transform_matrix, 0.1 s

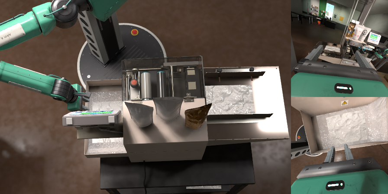R 289 -422 927, 24 23 -94, 71 -70 1, 31. L 423 329 1209, 69 -72 -7, -72 -69 11, 110. Camera 954 -613 2668, -27 21 -94, 73 69 -5
right matrix: 0.662 0.710 0.240 0.289 0.671 -0.704 0.232 -0.422 0.334 0.008 -0.943 0.927; gripper: 0.031
left matrix: 0.130 -0.717 0.685 0.423 0.026 -0.688 -0.725 0.329 0.991 0.112 -0.071 1.209; gripper: 0.110

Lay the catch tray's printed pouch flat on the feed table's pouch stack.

right matrix: 0.661 0.716 0.225 0.298 0.680 -0.698 0.224 -0.423 0.317 0.005 -0.948 0.905
left matrix: 0.129 -0.717 0.685 0.423 0.026 -0.688 -0.725 0.329 0.991 0.112 -0.070 1.209
